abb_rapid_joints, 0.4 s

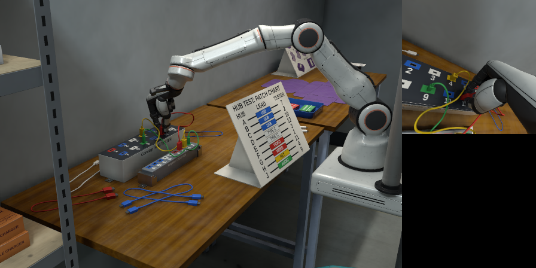R joints -31 36 75 -59 62 52, 741 278 987, 0 -11 -99, 95 -32 4, 0, tips 13 54 175, 25 77 179, 9 64 89, -15 61 79, -31 59 72. Torso joints 504. Base. Camera -224 1517 1560, 50 -79 -36, -84 -54 1
MoveAbsJ [-31.0,36.3,74.9,-58.9,62.4,52.3], vmax, fine, tool0;
g_MoveTo 0.0;
Set_thumb [13.4,53.6,175.3];
Set_index [25.1,77.1,178.6];
Set_middle [9.5,64.1,89.3];
Set_ring [-14.6,61.4,79.1];
Set_little [-31.2,59.2,72.2];
Set_torso [503.6];
Set_base [0.0,0.0,0.0];

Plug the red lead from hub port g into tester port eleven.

MoveAbsJ [-31.0,36.7,74.4,-58.7,63.4,51.2], vmax, fine, tool0;
Set_thumb [23.4,74.6,168.3];
Set_index [27.1,54.1,168.5];
Set_middle [9.4,64.1,89.4];
Set_ring [-14.9,61.9,78.6];
Set_little [-30.5,59.2,72.3];
